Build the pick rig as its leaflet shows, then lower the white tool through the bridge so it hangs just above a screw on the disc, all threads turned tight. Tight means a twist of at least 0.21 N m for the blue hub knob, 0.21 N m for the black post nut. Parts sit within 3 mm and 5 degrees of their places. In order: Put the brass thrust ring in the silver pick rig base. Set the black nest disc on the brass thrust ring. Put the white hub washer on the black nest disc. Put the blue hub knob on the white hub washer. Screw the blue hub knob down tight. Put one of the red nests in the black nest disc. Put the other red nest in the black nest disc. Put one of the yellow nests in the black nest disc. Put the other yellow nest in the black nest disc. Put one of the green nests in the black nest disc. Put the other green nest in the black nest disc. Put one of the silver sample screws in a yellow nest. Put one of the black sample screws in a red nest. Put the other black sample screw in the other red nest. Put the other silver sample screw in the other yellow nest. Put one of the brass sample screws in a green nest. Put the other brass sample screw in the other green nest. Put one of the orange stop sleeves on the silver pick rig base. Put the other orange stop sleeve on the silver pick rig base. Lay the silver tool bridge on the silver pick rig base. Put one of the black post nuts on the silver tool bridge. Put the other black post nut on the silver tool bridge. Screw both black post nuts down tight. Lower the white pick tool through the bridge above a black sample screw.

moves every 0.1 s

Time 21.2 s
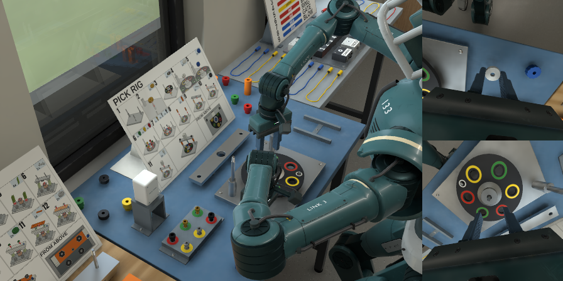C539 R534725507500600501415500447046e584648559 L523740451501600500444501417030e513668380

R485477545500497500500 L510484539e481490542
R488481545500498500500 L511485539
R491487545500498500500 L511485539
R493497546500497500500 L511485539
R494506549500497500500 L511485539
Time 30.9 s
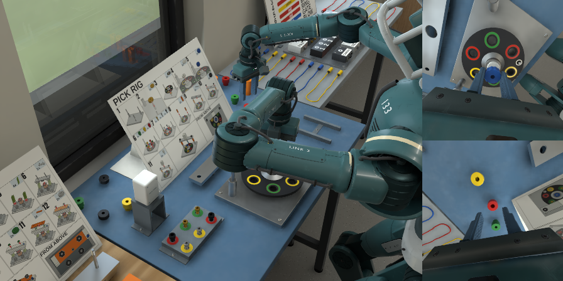C539 R525733588499600500425499434043e598663576 L539726503500600500595500468032e506661435

hold
hold
L501502499
L501505498
L501506498
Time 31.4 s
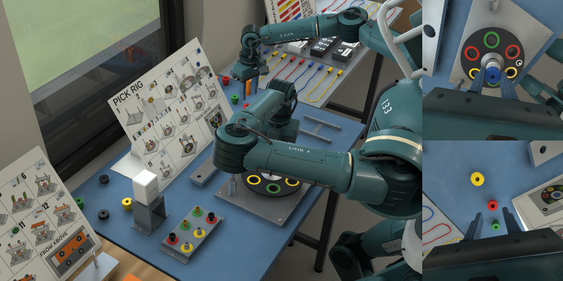C539 R525732588499600500425499434043e598663576 L539727503500600500595500468032e506661435

L500506499
L500507500
L500506500
L500504500
hold
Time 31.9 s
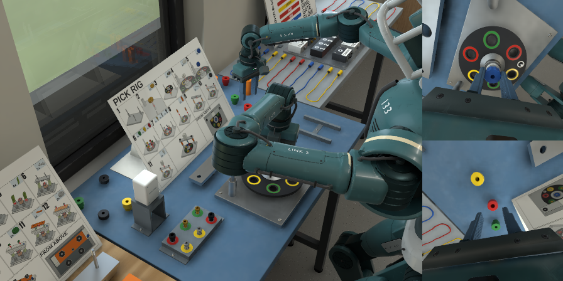C539 R525732588499600500425499434043e598663576 L539730503500600501595500468032e506663435

L500502500500500500500
hold
L500502500500503500500
L500501500500521500500
L500501500500541500500
L500501500500551500500
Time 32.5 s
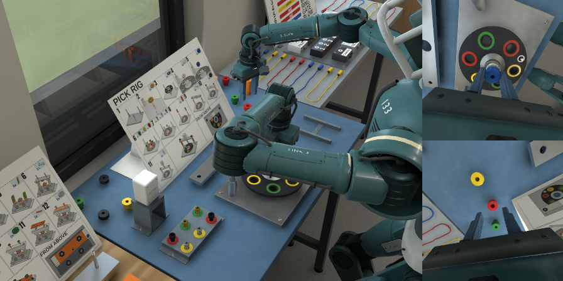C539 R525732588499600500425499434043e598663576 L539730503500600501581500441032e506663435

L500501500500553500500
L501501500500554500500
L501501500500553500500e500498500
L501501499500553500500
L501501499500553500500
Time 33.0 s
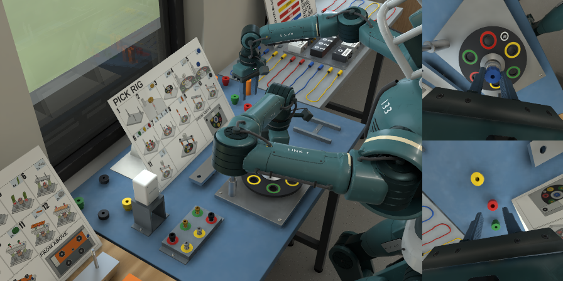C539 R525732588499600500425499434043e598663576 L539730503500600501497501400032e506663435

L501501499500553500500
L501500499500553500500
L501500499500553500500
L501500499500552500500
L501500499500553500500
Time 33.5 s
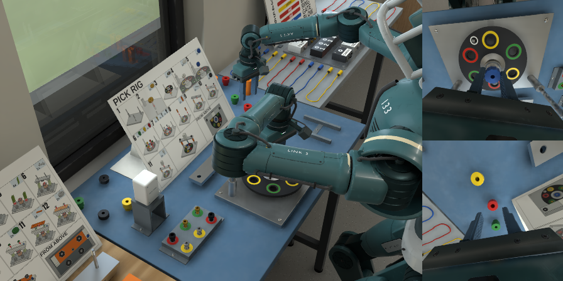C539 R525733588499600500425499434043e598663576 L539730503501600501416501446032e506664435

L501500499500553500500e500497500
L500500499500553501500
L500500498500550501500
L500500498500532500500
hold
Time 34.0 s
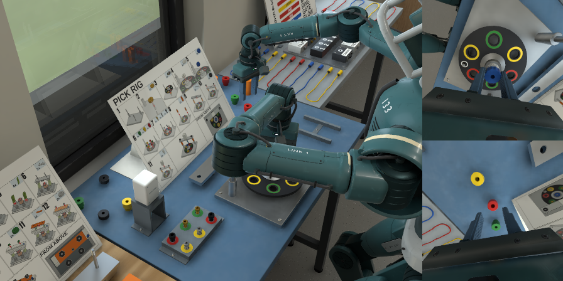C539 R525733588499600500425499434043e598662576 L539730503501600501404500527032e506664435

L500500499500502500500
hold
hold
L500500498499500500510
hold
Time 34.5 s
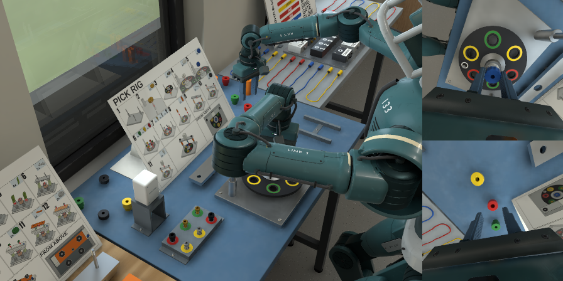C539 R525733588499600500425499434043e598662576 L539730503501600501404500529032e506664435

hold
L500499500
L500499501501496501500
L500500501501477501500
L500500500500456500500
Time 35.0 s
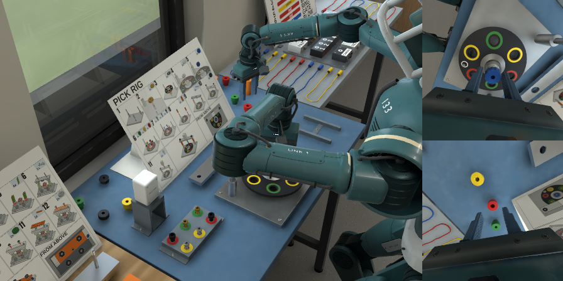C539 R525732588499600500425499434043e598662576 L539730503500600501401500516042e506663435

L500500500500446499500
L500500500500444500500e500498500
L500500500500444500500
L500500500500444500500
L500500500500444499500
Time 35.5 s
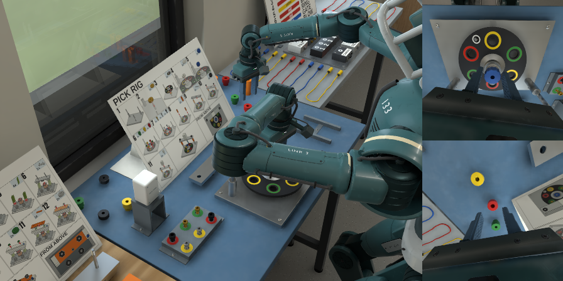C539 R525732588499600500425499434043e598663576 L539730503500600501435500424042e506664435

L500500500500444500500e500498500
L500500500500443500500
L500500500501444500500
L500500500501444500500
L500500500500444500500e500497500
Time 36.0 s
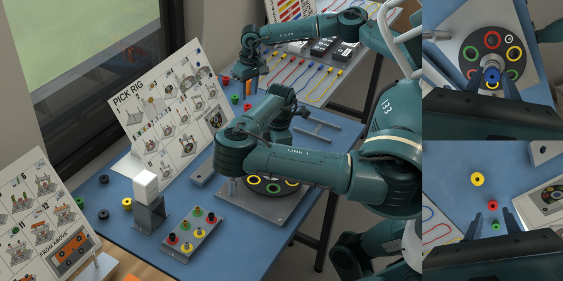C539 R525732588499600500425499434043e598663576 L539730503500600501533501406042e506664435

L500500500500444500500
R500500500 L500500500500443500500
L500500500500444500500
L500500500500444500500
L500500500501443500500e500497499
